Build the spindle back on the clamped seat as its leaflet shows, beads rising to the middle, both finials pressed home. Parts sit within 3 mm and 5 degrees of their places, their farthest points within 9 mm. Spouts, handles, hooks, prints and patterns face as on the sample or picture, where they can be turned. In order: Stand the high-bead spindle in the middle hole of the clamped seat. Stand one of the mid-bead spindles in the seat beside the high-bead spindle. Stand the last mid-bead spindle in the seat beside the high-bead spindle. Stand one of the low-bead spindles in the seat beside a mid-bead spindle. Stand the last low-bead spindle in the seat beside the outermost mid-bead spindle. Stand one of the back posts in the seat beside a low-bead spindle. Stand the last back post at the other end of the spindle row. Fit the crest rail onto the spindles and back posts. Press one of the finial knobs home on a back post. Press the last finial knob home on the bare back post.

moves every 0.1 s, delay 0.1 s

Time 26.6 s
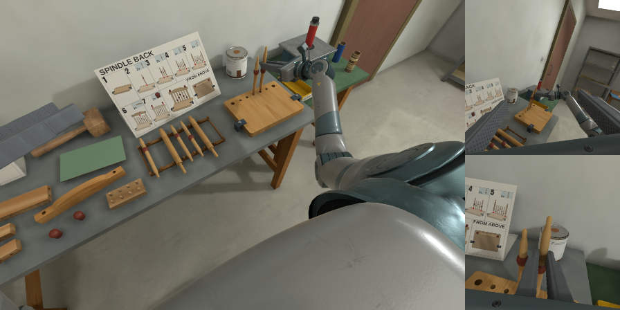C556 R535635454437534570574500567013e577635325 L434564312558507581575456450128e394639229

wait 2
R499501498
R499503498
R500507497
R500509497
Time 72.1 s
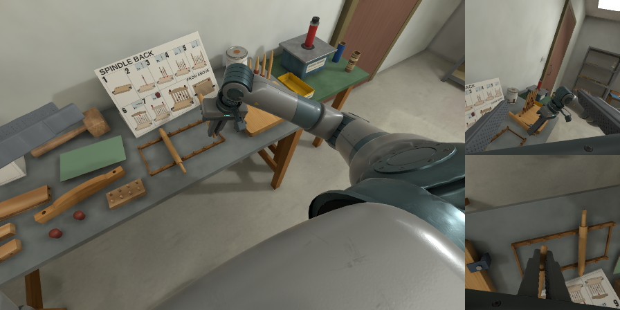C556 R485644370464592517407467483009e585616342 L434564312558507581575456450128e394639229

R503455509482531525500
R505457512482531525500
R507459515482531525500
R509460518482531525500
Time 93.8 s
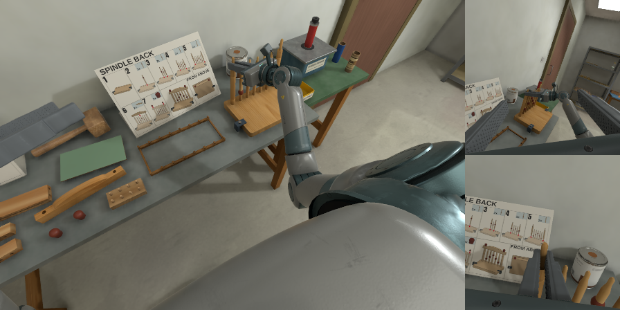C556 R501623435436530571574500567009e558645315 L434564313558507581575456450128e394638229

hold
hold
hold
R501499498499500499500
R501499499500500500510
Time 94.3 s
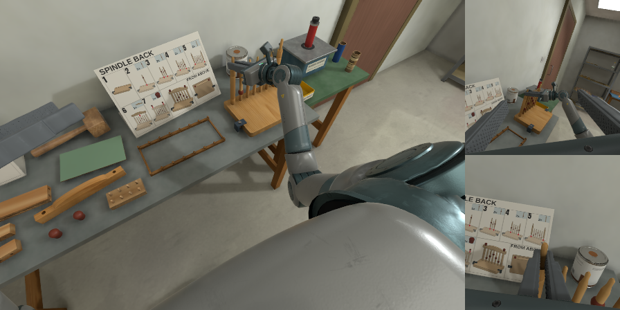C556 R501623435436530571574500567009e558645315 L435564312558507581575456450128e394638229

R501499499500500500508
R500499499
hold
R500498498
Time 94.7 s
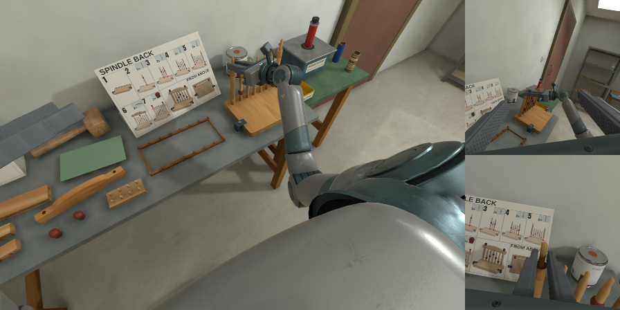C556 R501623435436530571574500567017e558645315 L434564312558507581575456450128e394638229

R505496493
R512493486
R524487474
R535480465500500500527e528505483
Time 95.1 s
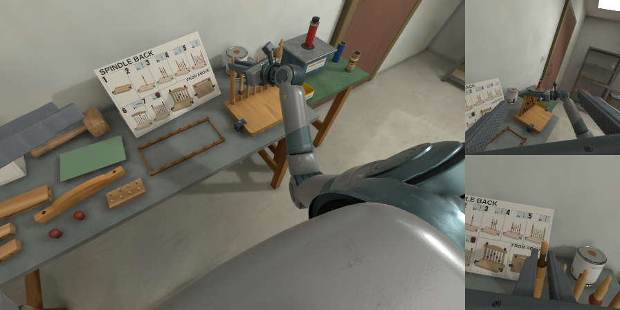C556 R504622431436530571575500567017e560646313 L435564312558507581575456450128e394638229

R543468470e535499492
R548459482e538490506
R549451497e537481521
R549448507e536475530
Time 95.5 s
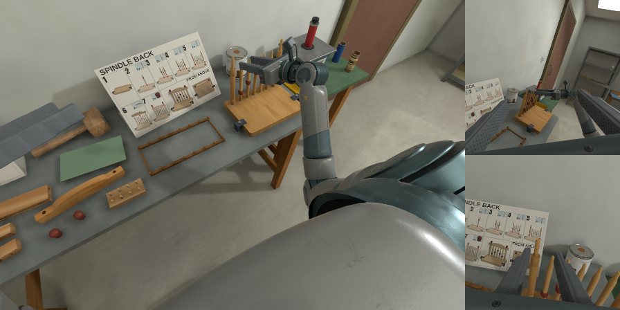C556 R519610425437530571575500567044e572644313 L434564312558507581575456450128e394639229

R548446512e534471534
R546448513e532470532
R537457510e525474526
R527468506e518481518
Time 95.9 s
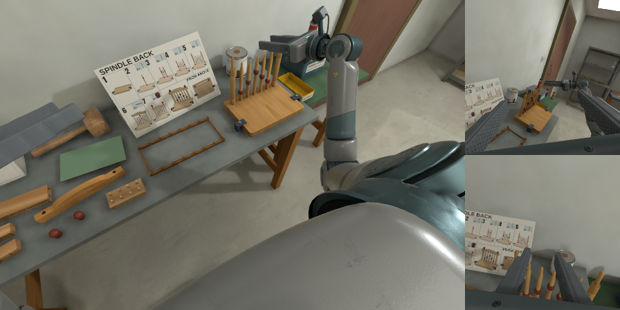C556 R535593429436531571574500567044e583635323 L434564312558507581575456450128e394639229

R515482503e509489510
Re504495505
R501496499
hold
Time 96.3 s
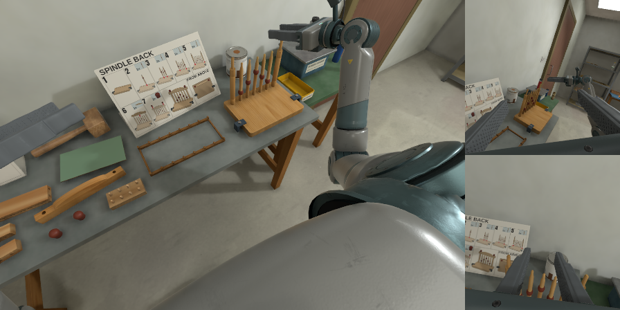C556 R538590430436530571574500567044e585632325 L434564312558507581575456450128e394639229

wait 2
R500497499 L500497498
R500491499e499493500 L500492498e500493500
R500483499e499484500 L500483498e500484500
R499473498e499476501 L500474498e500475501
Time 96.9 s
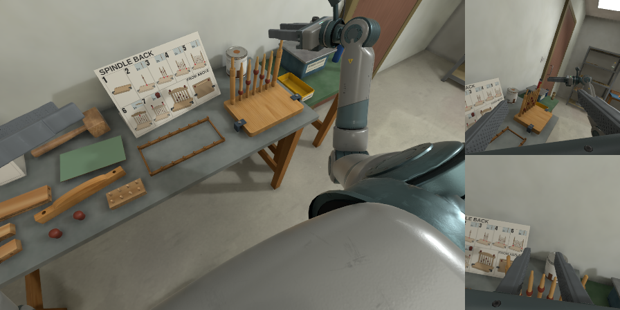C556 R538589430436530571574500567044e585631325 L434563312558507581575456450128e394637229

R500466498e499471503 L500467498e497469504
R500465498e499470503 L499466498e497468505
R500468498e499471502 L499469499e498470502
R499470499e500472500 L499471499e500472500
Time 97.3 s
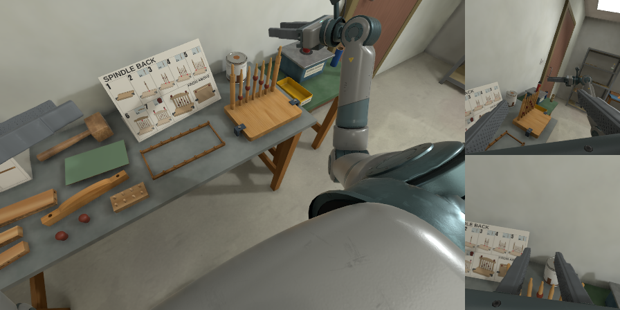C556 R538588430436530571574500567044e585630326 L434562312558507581575456450128e393636230

R499470498e500472500 L500471498e500472500
R500471498e499473500 L500472498e501473500
R500473498e499474499 L500473498e502474499
R500477498e498476496 L500478498e505478495
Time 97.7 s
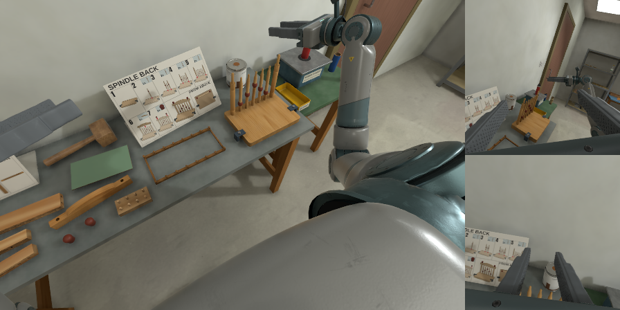C556 R538588430436530571574500567044e585630326 L434562312558507581575456450128e393636230

Re498483496 L499486498e505485495
hold
hold
R499498499 L500498499
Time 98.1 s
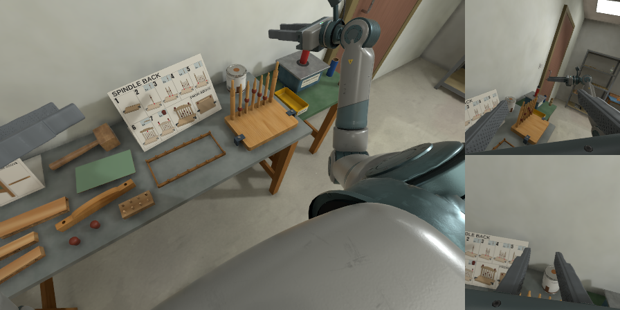C556 R538590430436530571574500567044e585632325 L434564312558507581575456450128e394639229

L500498499
hold
hold
B501498498
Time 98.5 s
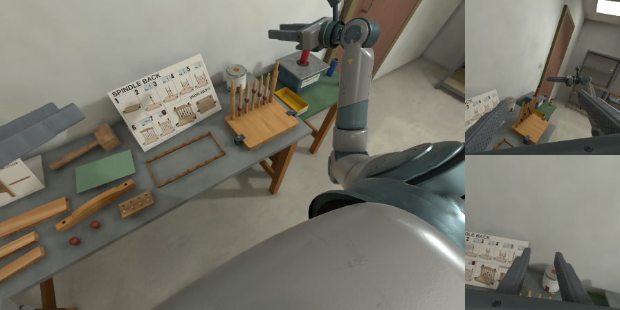C556 R537590430436530571574500567044e585632325 L434564312558507581575456450128e394639229

B504491488
B509480473
B513468456
B517457444
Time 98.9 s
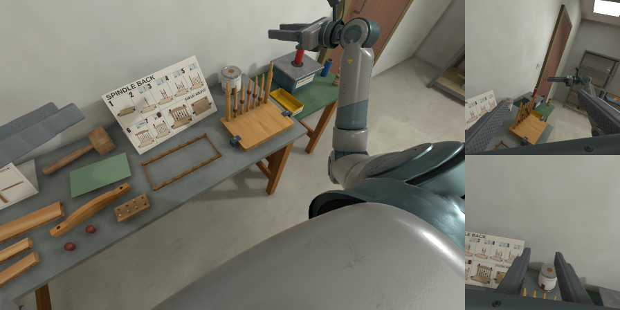C555 R538588430437530571575499567044e590632328 L435564313558506581575456450128e398639235

R506503504500500501500 B520449434
B521445429
B520445427
B519448430
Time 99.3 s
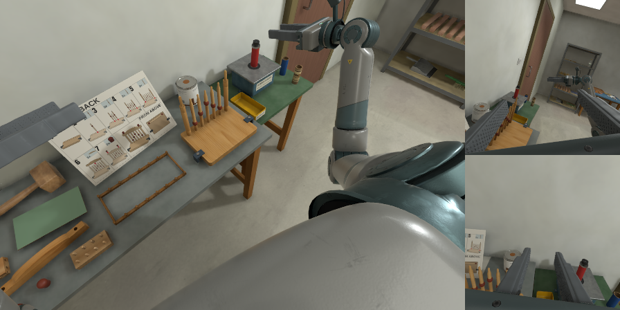C556 R538590429436530571575500567044e585632324 L435564312558507581575456450128e394638228

B518454438
B515463449
B511473463
B506485479
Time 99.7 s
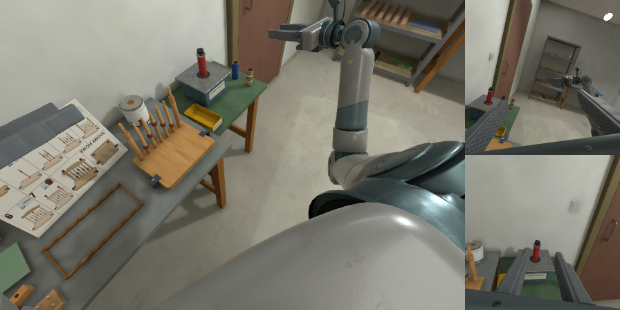C556 R537590429436530571574501567044e586632324 L434564312558508581575456450128e394638229

hold
hold
hold
hold
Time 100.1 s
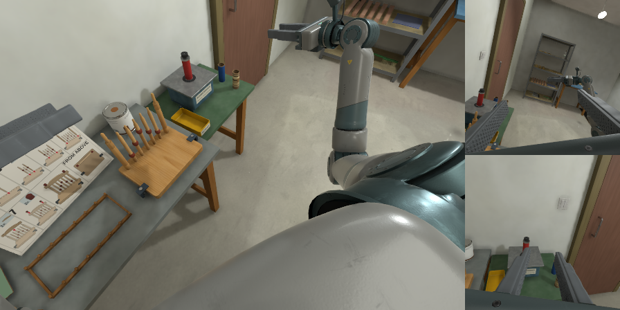C556 R537589429436530571574500567044e585632325 L434564312558507581575456450128e394639228

hold
hold
hold
hold
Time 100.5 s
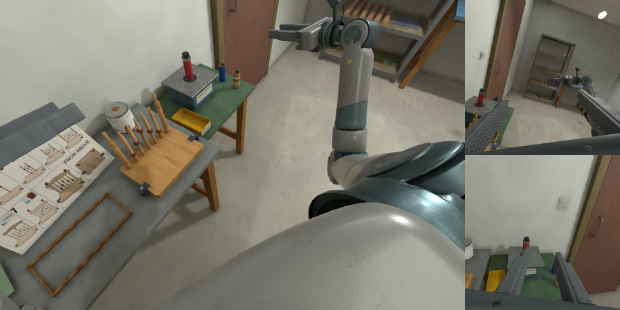C556 R537590430436530571575500567044e585632325 L434564312558507581575456450128e394638229

hold
hold
hold
hold
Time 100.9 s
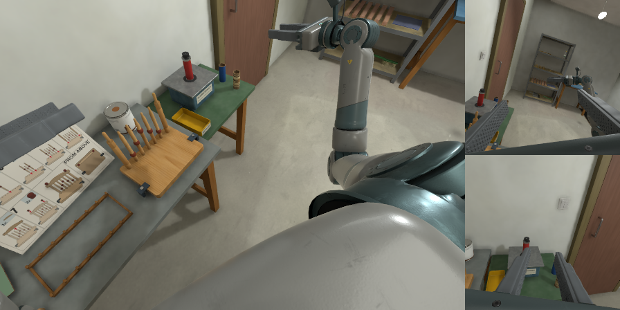C556 R537590430436530571575500567044e585632325 L434564312558507581575456450128e394639229

L496505496499499501460
L491512492498499503460
L481526484496498506460
L473538478495497509460
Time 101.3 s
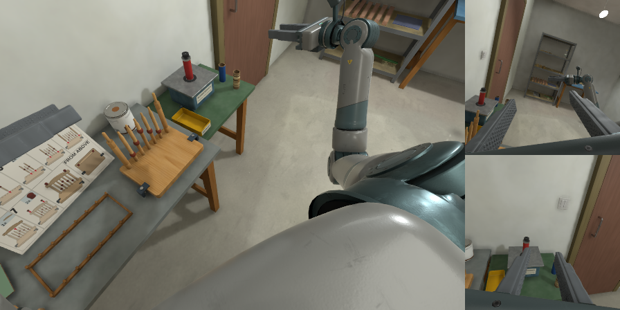C556 R537590430436530571575500567044e585632325 L433566311557509582576457452085e393639224

L465548473493496511469
L462553471492496512500
L459555470490496512500e496502438
L459556469490497512500e499501440
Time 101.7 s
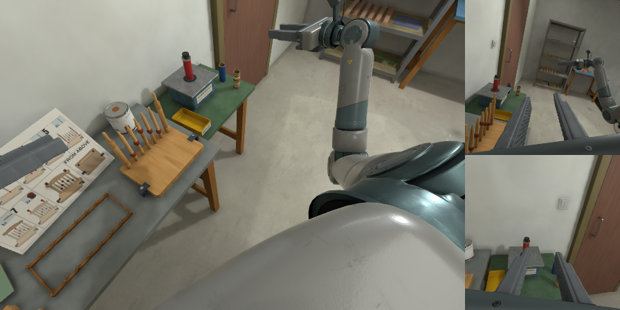C556 R537590430436530571575500567044e585632325 L422582304552522583583463458042e391641204

L458556468489497511500
L458555468489498511500
L457554467489499510500
L457554466488499510500
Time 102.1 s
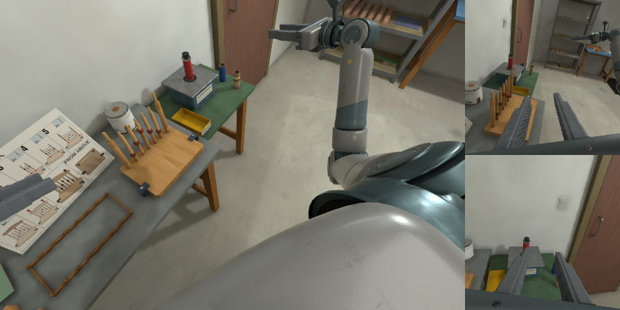C556 R537590430436530571575500567044e585632325 L408600294546538580588469464042e391640185

L456553465488500509500
L456552465488500509500e498488461
L455550464488501508500e497487466
L456549463487502508500e495486470
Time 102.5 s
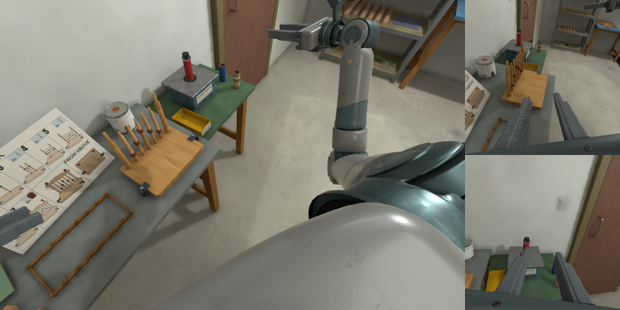C556 R537589430436530571575500567044e585632325 L394617283541552575591474468042e391636171

L455547462487502507500
L455547460486503507500
L454545459487503507500
L454544457487504507500
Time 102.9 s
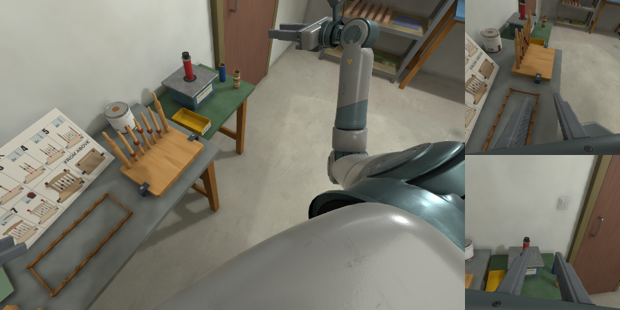C556 R537589430436530571575500567044e585632325 L379633271539565565592476469042e389631162

L455542457487504507500e489481482
L455541455487504506500
L455539454488505507500
L455538452489505507500
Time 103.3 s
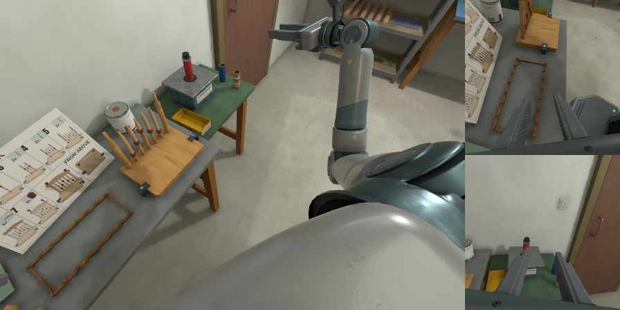C556 R537590430436530571575500567044e585632325 L364647257537576553592478468042e386624155

L455537451490505508500e491482485
L455536451491504509500e493484486
L456535450491504510500e495486487
L456534449492504510500e496486486
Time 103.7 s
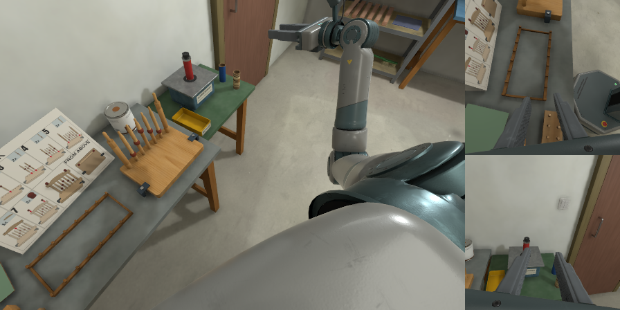C556 R537590430436530571575500567044e585632326 L349660241533584543592482465042e383619150

L457533448493505511500e498487486
L457533448494505512500e500488486
L459531449495504512500e502490486
L462529451496503512500e504493487
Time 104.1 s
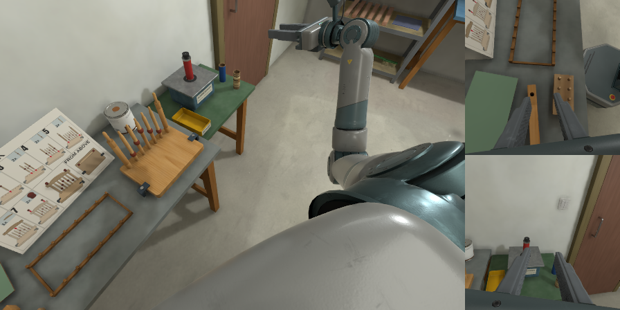C556 R537589430436530571575500567044e585632326 L334671225524591535591491460042e383615146

L471523461497502510500
L479516472498502508500
L488508484
hold
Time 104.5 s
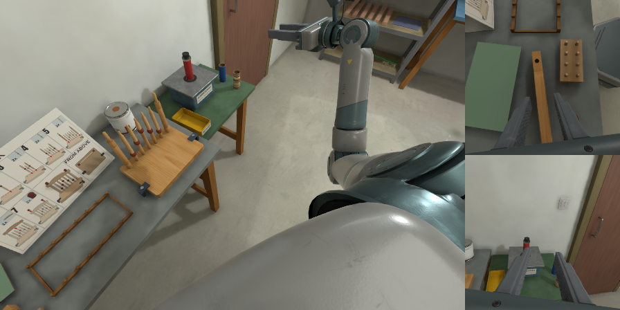C556 R537589430436530571575500567044e585632326 L325679213516594532591499458042e384614143

hold
hold
hold
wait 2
L502498500
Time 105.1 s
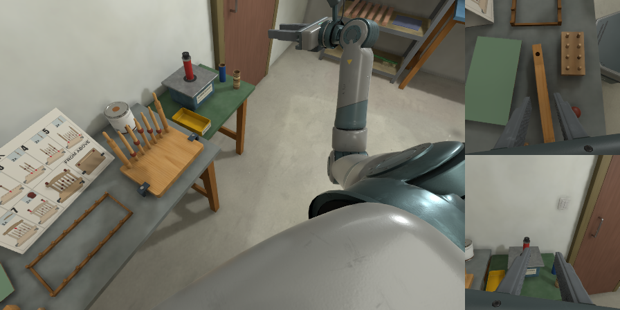C556 R537589430436530571575500567044e585632326 L324679211515594531591500458042e384613143

hold
L502498499
hold
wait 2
L501506501
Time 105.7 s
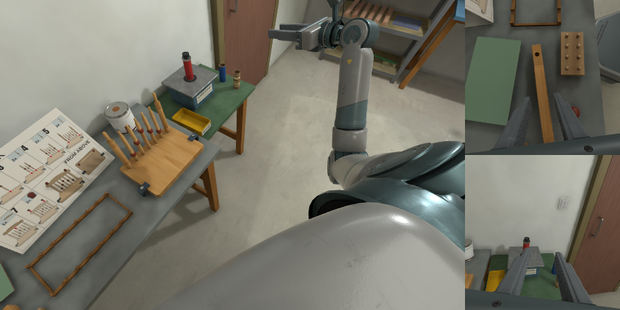C556 R537589430436530571575500567044e585632326 L324679211515594531591500458042e385613142

L501515502
L501525502
L501531501
L501531500e505513511
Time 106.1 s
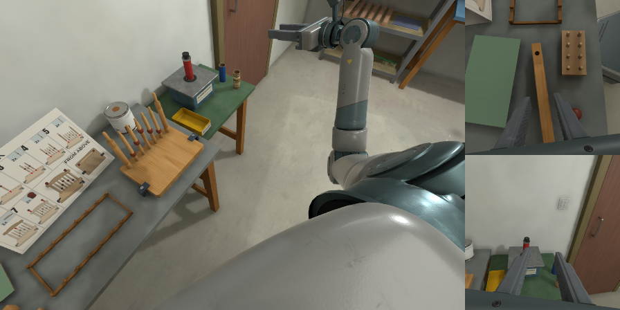C556 R537589430436530571575500567044e585632326 L324684212515594531591500458042e385615144

L501526500e505512510
L501516500
L501508499
hold
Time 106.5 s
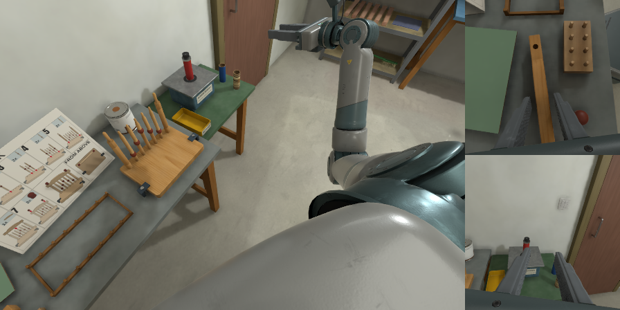C556 R537590430436530571575500567044e585632326 L324693212515594531591500458042e386619147

hold
hold
hold
L501498500500500500460
L501498500500500500460
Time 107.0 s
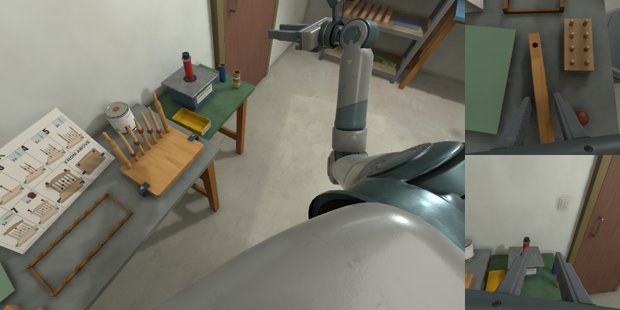C556 R537590430436530571575500567044e585632326 L324693212515594531591500458042e386619147

L501499500500500500460
hold
L500494499
L500486499
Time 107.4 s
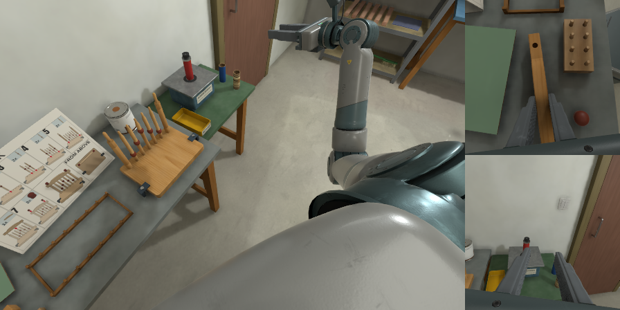C556 R537590430436530571575500567044e585632326 L324693212515594531591500458022e386619147

L502470501
L506452505500501501500e495486488
L511438510e494483487
L516431516e492483490
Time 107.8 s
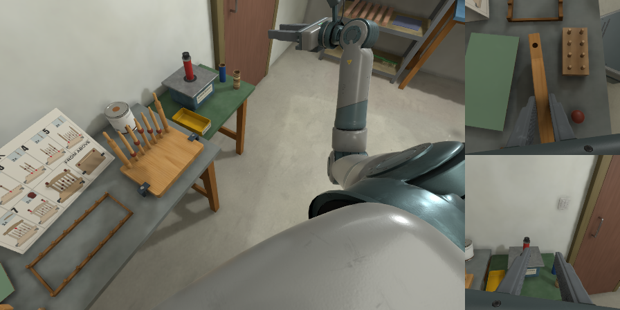C556 R537589430436530571575500567044e585632326 L326680213514594531591501457022e385614143

L521430521500501499500e489482494
L523431525500502499500e487483498
L527435529
L531440535
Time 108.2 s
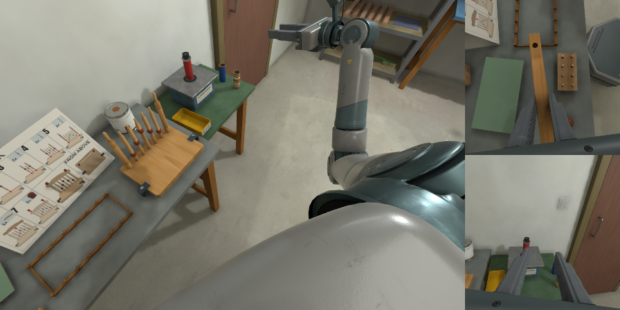C556 R537590430436530571575500567044e585632326 L333656222514594530590500456022e382609141

L537448541501502499500
L541456547
L544463551501502499500
L544469555e475494529
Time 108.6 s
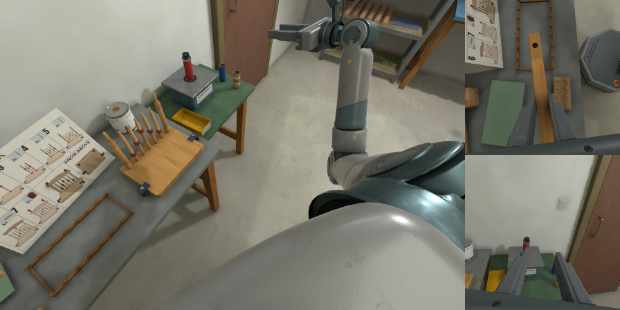C556 R537590430437530571575500567044e585632326 L344643236515594530589500455022e375605145

L545475557e474497536
L546480559501501500500e473497542
L546483560501502500500e470490543
L545486561e473495550
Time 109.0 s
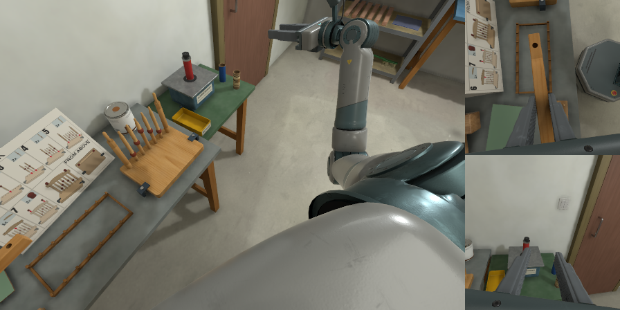C556 R537590430437530571575500567044e585632325 L359636254515594529589500454022e366603157

L545489562e479507561
L544492563e484513568
L544494564501501499500e488515573
L542495564e489509573
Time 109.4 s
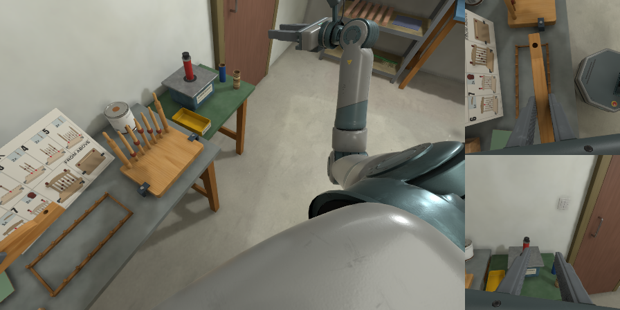C556 R537590430437530571575500566044e585632325 L375634277516594529588500453022e360605178

L542496564501502500500e493508575
L541497565e496503575
L540498566e500502575
L539498566501501500500
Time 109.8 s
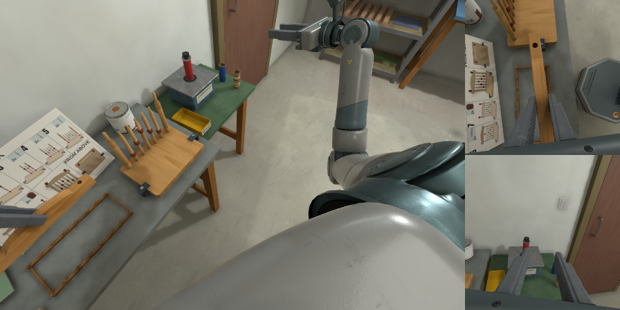C556 R538590430437530571575500567044e585632325 L387633296516594529587500451022e358607202

L538499566e509501574
L537499567501502500500e511497573
L535499567e515495571
L533498568
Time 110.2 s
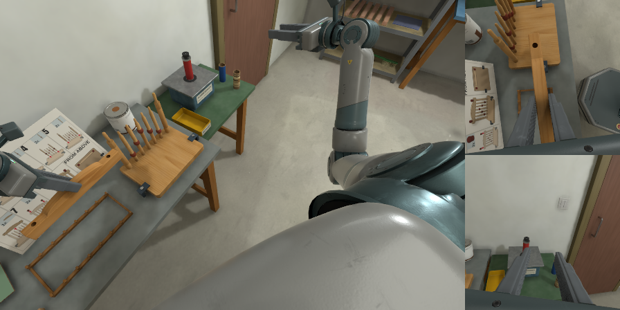C556 R538590430437530571575500567044e585632325 L398633318516594529587500450022e362607226

L531498568501501500500
L529497569501501500500
L527496570501502500500
L525495570
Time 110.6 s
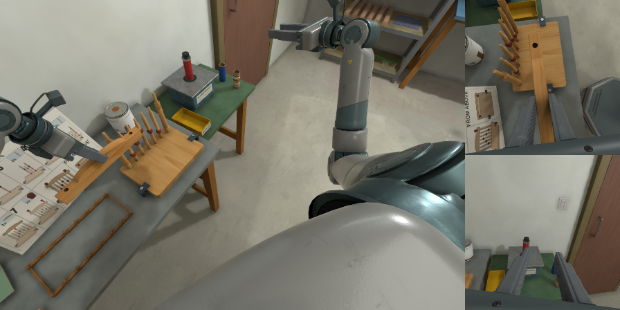C556 R538590429437530571575500567044e585632325 L409633343517594528586500448022e370605248

L523493571
L520491572501501500500
L516488571501502500500
L511486570e540469557
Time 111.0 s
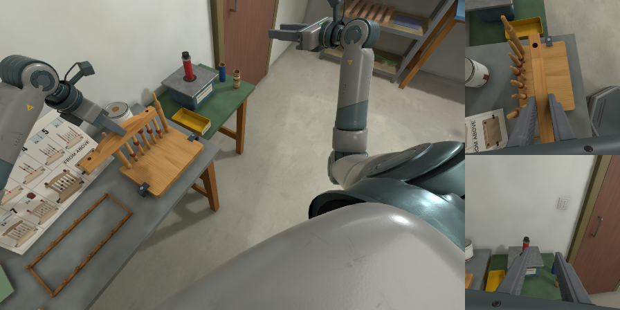C556 R538590429437530571575500567044e585632324 L415631364518594528585499447022e381597269

L507486562
L504488548502501500500
L502491530
L500494514
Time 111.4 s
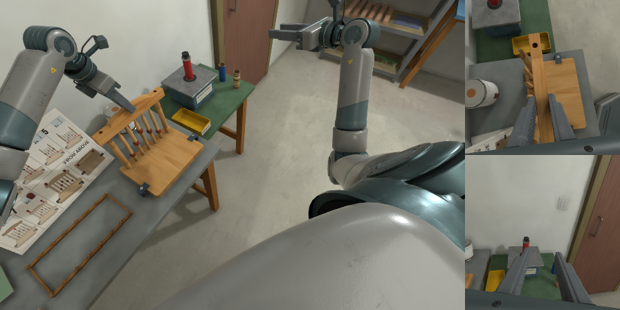C556 R537590429436530571575500567044e585632324 L418627382518594528584500446022e391588282

hold
hold
hold
hold
